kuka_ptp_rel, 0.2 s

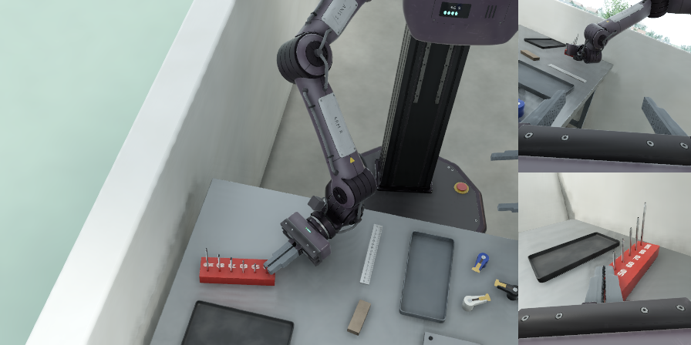R joints 80 30 -127 69 -55 -73 8, 643 -409 41, 65 -73 -21, -75 -66 0, 3. L joints 48 63 -82 100 -11 48 -119, 438 80 111, 3 -99 -11, -97 -6 25, 110. Torso joints 727. Camera 1531 -391 1437, -63 -3 -77, -6 100 1

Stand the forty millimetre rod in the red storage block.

R: PTP_REL {A1 0.00, A2 0.03, A3 0.05, A4 0.06, A5 -0.05, A6 -0.06, A7 0.02}
R: GRIP(12.7)
